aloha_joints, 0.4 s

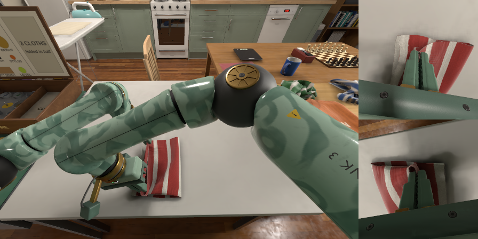R joints 113 -24 -111 81 138 -105 131, 361 109 800, 0 -33 -94, -5 94 -33, 2. L joints 71 36 -59 103 109 -107 -86, 525 117 799, 1 -32 -95, 5 -95 32, 3. Torso joints 198. Base. Head 0 46. Camera 212 0 1231, 70 0 -72, 0 -100 0
[1.241, 0.626, -1.028, 1.795, 1.896, -1.863, -1.495, 0.03, 1.964, -0.414, -1.934, 1.417, 2.414, -1.835, 2.286, 0.02, 0.198, 0.000, 0.000, 0.000, 0.002, 0.800]

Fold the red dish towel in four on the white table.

[1.260, 0.614, -1.076, 1.778, 1.881, -1.910, -1.460, 0.00, 1.863, -0.360, -1.873, 1.447, 2.285, -1.834, 2.302, 0.00, 0.200, 0.000, 0.000, 0.000, 0.002, 0.800]
